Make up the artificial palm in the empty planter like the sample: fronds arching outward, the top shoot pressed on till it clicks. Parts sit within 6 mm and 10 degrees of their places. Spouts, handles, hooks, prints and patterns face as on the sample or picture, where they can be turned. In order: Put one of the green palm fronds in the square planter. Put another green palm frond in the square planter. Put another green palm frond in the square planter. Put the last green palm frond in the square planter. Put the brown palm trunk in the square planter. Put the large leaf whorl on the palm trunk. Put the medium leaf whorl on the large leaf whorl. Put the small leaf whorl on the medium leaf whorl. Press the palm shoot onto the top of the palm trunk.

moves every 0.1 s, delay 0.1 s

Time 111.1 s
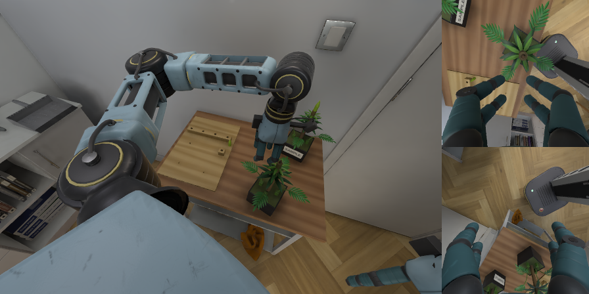C550 R575597252500600500402500481112t519434631i519566631m481566631r481434631e609547183 L527593328496600503493503400031t518524631i519476631m481477631r481523630e455550347 E549550

L476536558499461500500
L476539557499461500500
L477540557500461500500
L478541558500461500500e485506496
L479541558500460500500
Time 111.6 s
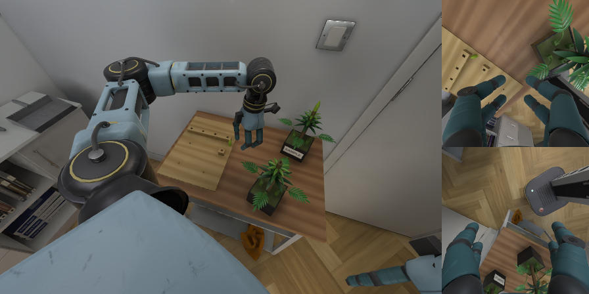C550 R575597252500600500402500481112t519434631i519566631m481566631r481434631e609547183 L518608350495600498543500410030t518524631i519477631m481477631r481523630e445554345 E549550

L480542558500460500500
L481543558501460500500
L482544556501461500500
L484547549501465499500
L487548539501471499500
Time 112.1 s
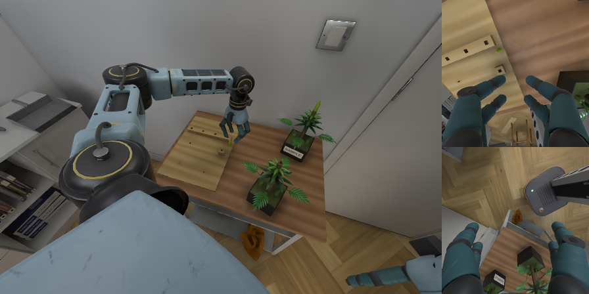C550 R575597252500600500402500481112t519434631i519566631m481566631r481434631e609547183 L511624373496600494583500444030t518524631i519477631m481477631r481523630e445557344 E549550

L492543524502481499500
L496535512
L499523504
L500512501501499500500
L500504499
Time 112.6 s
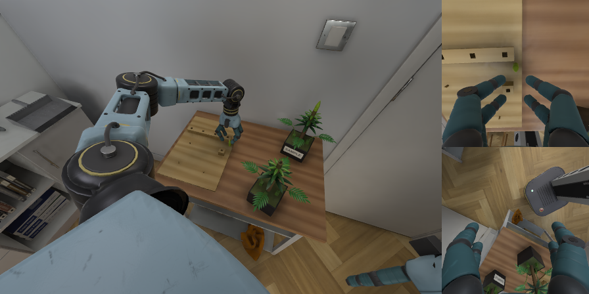C550 R575597252500600500402500481112t519434631i519566631m481566631r481434631e609547183 L509639381498600494593500463030t518524631i519477631m481477631r481523630e448561345 E549550

hold
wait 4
L501498499
hold
hold
hold
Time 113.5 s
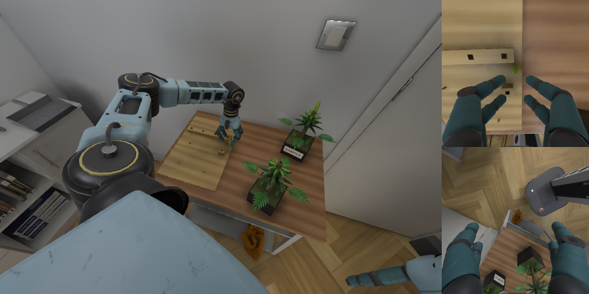C550 R575597252500600500402500481112t519434631i519566631m481566631r481434631e609547183 L509639381498600495593500463030t518524631i519477631m481477631r481523630e448561345 E549550

hold
L500507498t500498499i500504499m500503499r500497499
L500514498t500489497i500517494m500517495r500484495
L499522498501500500500t500496499i500506499m500506499r500495499
L500525499t500487496i500519493m500519493r500481494
L499524499t500503502i500493503m500494503r500506503
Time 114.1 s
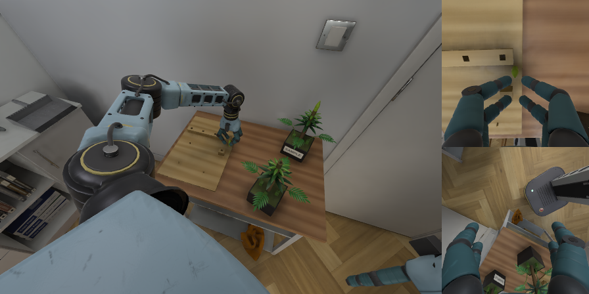C550 R575597252500600500402500481112t519434631i519566631m481566631r481434631e609547183 L509645381498600495593500463012t518516629i519488628m481487628r481513628e450563345 E549550

L499520499t500500502i500499503m500499503r500502503
L499514498t500501503i500494504m500496504r500503504
L500509499i500496502m500501502r500499502
Lt500496501m500503501r500497501
Lt500495500m500504500r500495500
